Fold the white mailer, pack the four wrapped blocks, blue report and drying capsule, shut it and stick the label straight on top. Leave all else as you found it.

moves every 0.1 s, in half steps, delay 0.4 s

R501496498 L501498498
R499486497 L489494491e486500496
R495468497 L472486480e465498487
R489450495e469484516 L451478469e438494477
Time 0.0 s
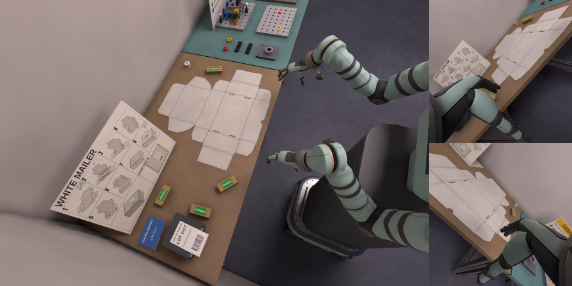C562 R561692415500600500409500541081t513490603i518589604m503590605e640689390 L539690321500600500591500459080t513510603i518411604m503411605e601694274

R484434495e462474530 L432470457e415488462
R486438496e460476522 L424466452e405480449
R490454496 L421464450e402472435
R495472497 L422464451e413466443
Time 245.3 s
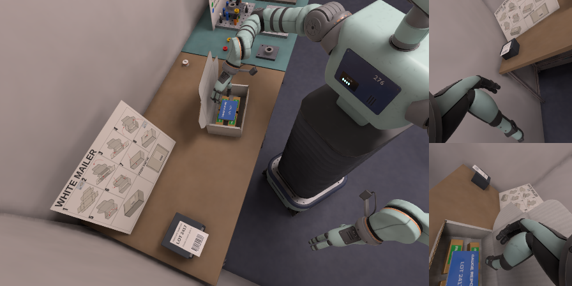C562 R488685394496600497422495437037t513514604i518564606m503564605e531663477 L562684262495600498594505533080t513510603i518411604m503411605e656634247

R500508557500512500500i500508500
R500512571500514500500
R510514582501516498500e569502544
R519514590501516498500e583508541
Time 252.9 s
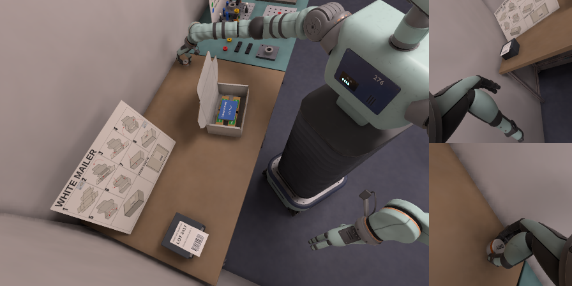C562 R436721486500600500401500510025t513520604i518557605m504557605e531669472 L561684262495600498594505533080t513510603i518411604m503411605e656634247

R543422485499494502500
R569442473500488500500
R590468463500484500500
R600480459497484501500
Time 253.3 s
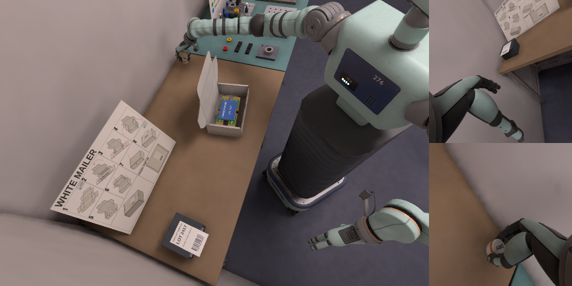C562 R437711485500600500401500510025t513520604i518557605m504557605e534667477 L561684262495600498594505533080t513510603i518411604m503411605e656634247

R601482457497484501500e585504535
R600484459498482499500e584504528
R600484459498482499500e585500523
R601484460498482499500e583496519
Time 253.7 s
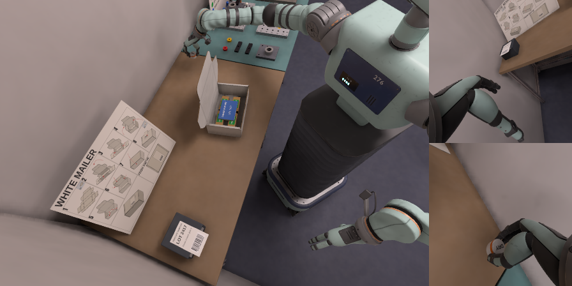C562 R458702477498600500400498498025t513519604i518557605m504557605e552665489 L562684262495600498594505533080t513510603i518411604m503411605e656634247

R601482460497484498500e581494514
R599482456497484498500
R594482453498482499500
R584482442498480499500
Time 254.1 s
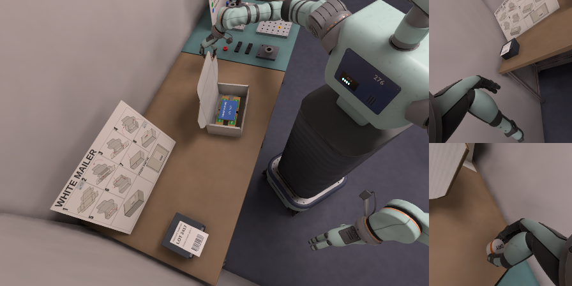C562 R480699468497600500401497485025t513519604i518557605m504557605e571666494 L562684262495600498594505533080t513510603i518411604m503411605e656634247

R569480425498478499500
R541480410498478499500e493496503
R513480402498480499500e453502503
R491480399497480501500
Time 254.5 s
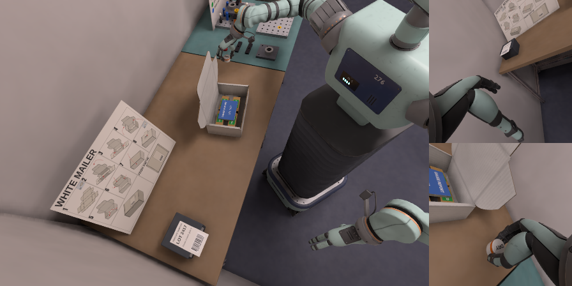C562 R499695456497600499404497472025t513519604i518557605m504557605e586664496 L562684262495600498594505533080t513510603i518411604m503411605e656634247

R475480398497482501500
R467480399499482502500
R469480400499482502500
R469478400497484501500e383482468
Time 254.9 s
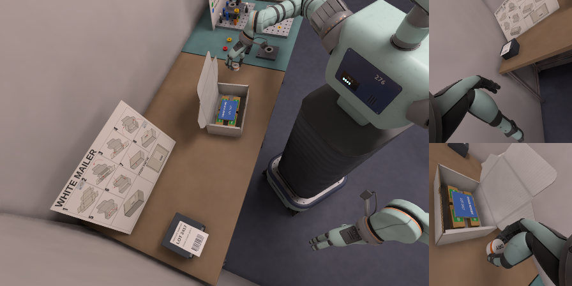C562 R501691435497600498409496458025t513519604i518557605m504557605e578663496 L562684262495600498594505533080t513510603i518411604m503411605e656634247

R469478400497484501500e386486456
R469478400497482501500e394492447
R469480407499484502500e407502441
R478482427499488502500
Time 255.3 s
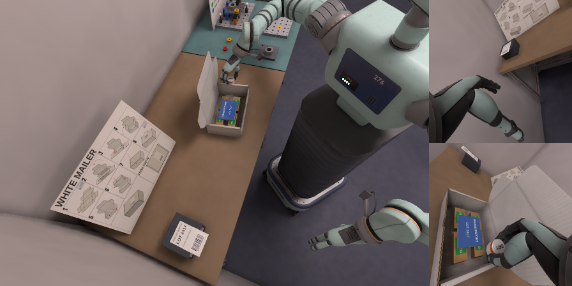C562 R494688412496600498415496447025t513519604i518557605m504557605e552659492 L562684262495600498594505533080t513510603i518411604m503411605e656634247

R486486451496492502500
R493490477496494502500
hold
R502498501
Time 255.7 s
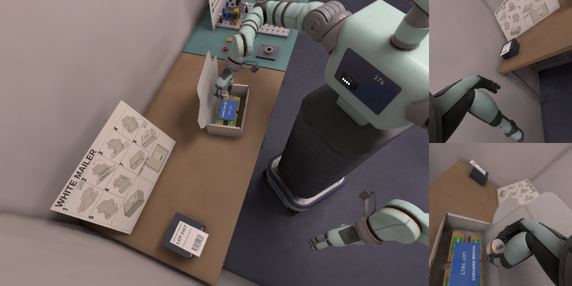C562 R489685396496600498421496439025t513519604i518557605m504557605e531658480 L561684262495600498594505533080t513510603i518411604m503411605e656634247

R502498501
hold
hold
R502498501
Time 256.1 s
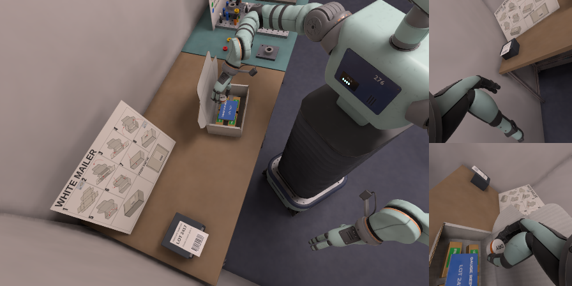C562 R488684392496600497422494437025t513519604i518557605m504557605e529659477 L562684262495600498594505533080t513510603i518411604m503411605e656634247

R502498501
R502498501
hold
hold
B500500497
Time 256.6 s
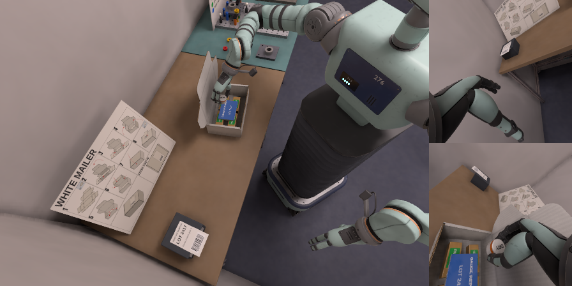C562 R488684392496600497422494437025t513519604i518557605m504557605e530659477 L562684262495600498594505533080t513510603i518411604m503411605e656634247

B500500489
B499501478
B498502466
B498502455
B498503446
B498503438
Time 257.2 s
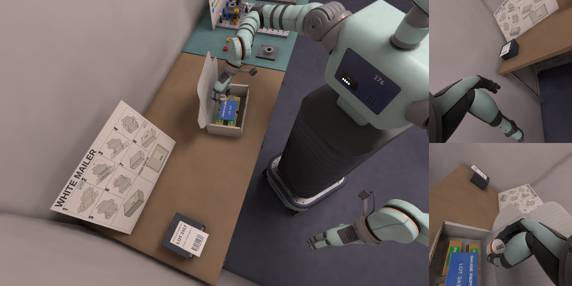C562 R488684395495600497421494439025t513519604i518557605m504557605e533659480 L559684263495600499595505531080t513510603i518411604m503411605e652634246

B498503432
B497503427
B497504425
B497504424
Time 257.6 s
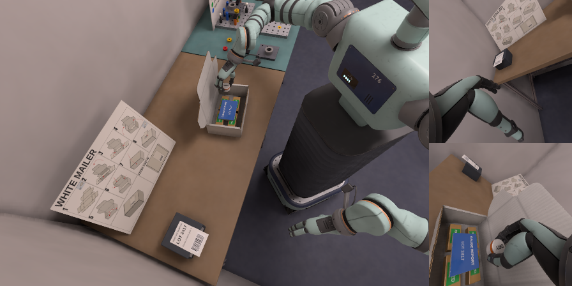C562 R495684416495600497412494454025t513519604i518557605m504557605e552659492 L542684274495600499599505514080t513510603i518411604m503411605e632634241

B497503426
B497503429
B498503435
B498503442
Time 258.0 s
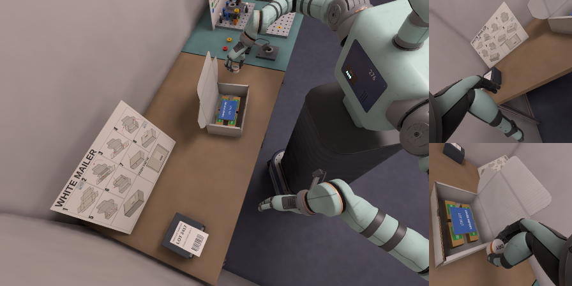C562 R506684439495600498404494472025t513519604i518557605m504557605e582659502 L524684290495600500600505494080t513510603i518411604m503411605e602634240

B498502450
B498502460
B499502471
B500501483
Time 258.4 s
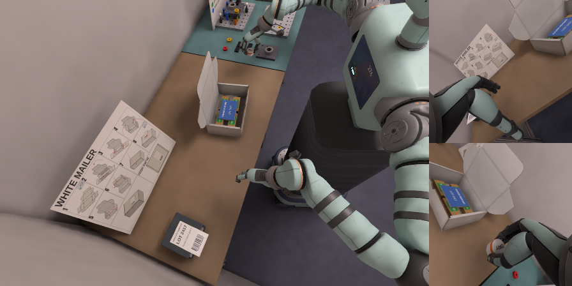C562 R525684461494600500400494495025t513519604i518557605m504557605e609659505 L508684313495600502596505472080t513510603i518411604m503411605e576634245

hold
hold
hold
hold
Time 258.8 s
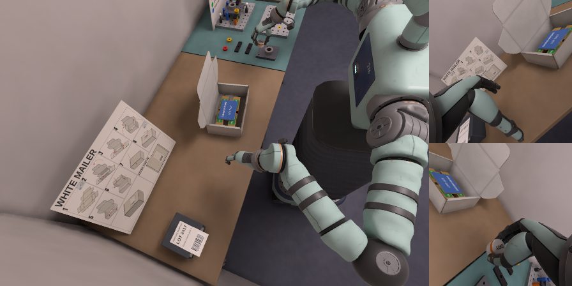C562 R534684469494600500400494504025t513519604i518557605m504557605e622659505 L504684322495600502593505463080t513510603i518411604m503411605e564634248

R490500479500498500500
R476504456500496500500
R460506437501492498500
R449508420499490497500
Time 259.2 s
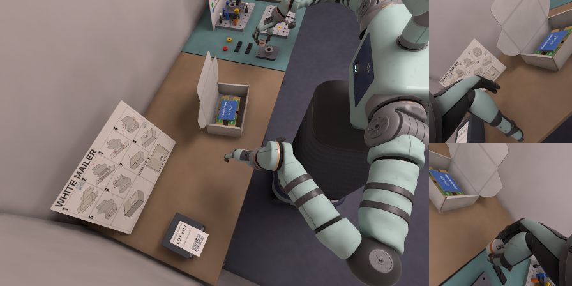C562 R534684469494600500400494504025t513519604i518557605m504557605e622659505 L503684323495600502593505463080t513510603i518411604m503411605e564634248

R444508412498490499500e403538459
R447508412500490500500t503521494m500494498e408538451
R449510413500490500500e411530446
R449510413498490499500e416522442
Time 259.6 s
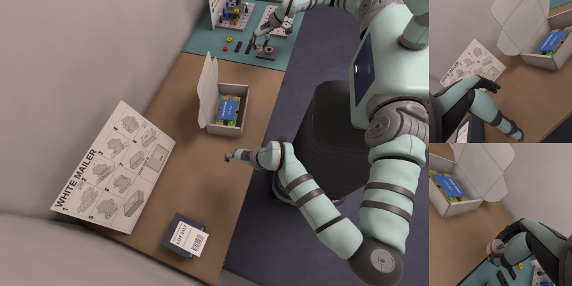C562 R526686456496600500400496499025t513519604i518557605m504557605e606664501 L503684323495600502593505463080t513510603i518411604m503411605e564634248

R447510412498490499500e422518436
R447510412500490500500e427514432
R447510412500490500500
R446510414498490499500
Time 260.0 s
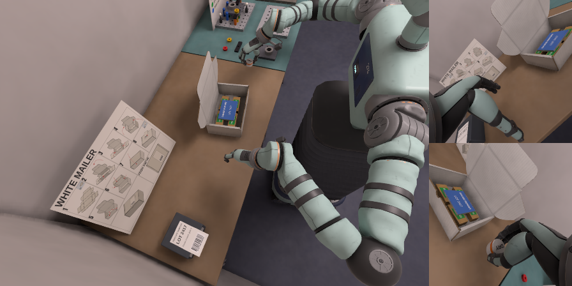C562 R515689438497600500400497492025t513520604i518557605m503557605e586670489 L503684322495600502593505463080t513510603i518411604m503411605e564634248

R446510414498490499500
R448514417500490500500
R459532434499492502500
R473552452497494501500
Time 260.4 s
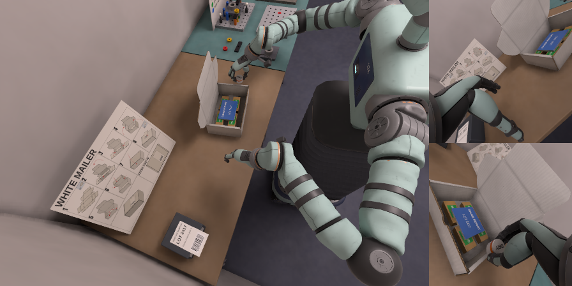C562 R501692416499600501401500484025t513520604i518557605m503557605e571672474 L503684322495600502593505463080t513510603i518411604m503411605e564634248

R487560475
R498558496
R502544504
R502528504
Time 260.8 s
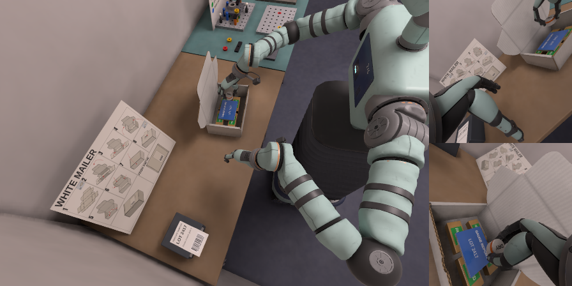C562 R492698402500600501402501478025t513520604i518557605m503557605e563673460 L503684322495600502593505463080t513510603i518411604m503411605e565634248

R502514501
hold
R503498502
hold
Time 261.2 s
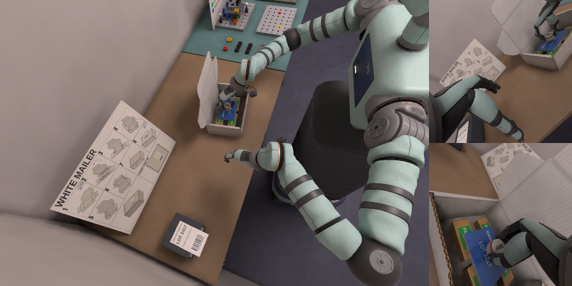C562 R491710400500600500403500477025t513520604i518557605m503557605e565677458 L503684322495600502593505463080t513510603i518411604m503411605e565634248

hold
Rt501521494
R502496504
hold
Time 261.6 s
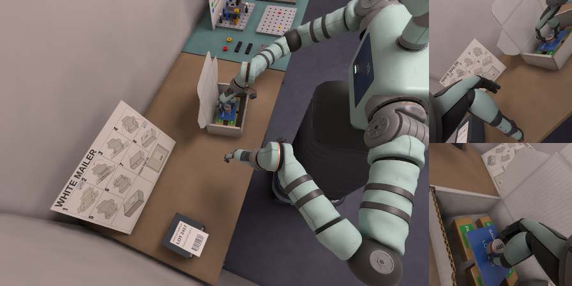C562 R491711400500600500403500477025t513520604i518557605m503557605e566677458 L503684322495600502593505463080t513510603i518411604m503411605e565634248

hold
hold
Rt501511497i500493498m500497499
Rt501500500i500499500m500499500
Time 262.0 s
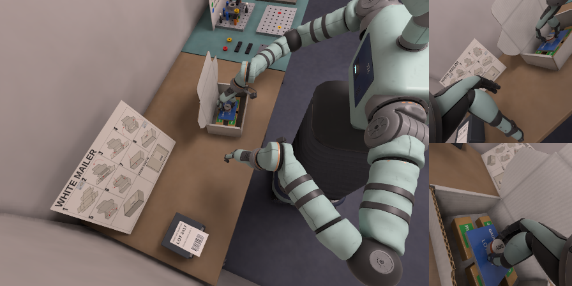C562 R491711400500600500403500477025t513520604i518557605m503557605e566677458 L503684322495600502593505463080t513510603i518411604m503411605e565634248

Rt500499500i500501500m500501500
Rt500499500i500502500m500502500
Rt500499500i500502500m500503500
Rt500498500i500503500m500503500
Rt500493500i500508500m500507500
Rt500495500i500506500
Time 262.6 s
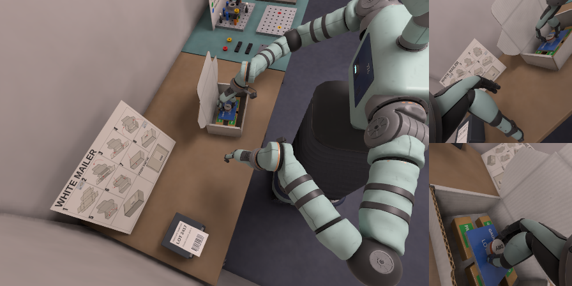C562 R491711400500600500403500477028t513517605i518559606m503558605e566677458 L503684322495600502593505463080t513510603i518411604m503411605e565634248

hold
hold
hold
hold
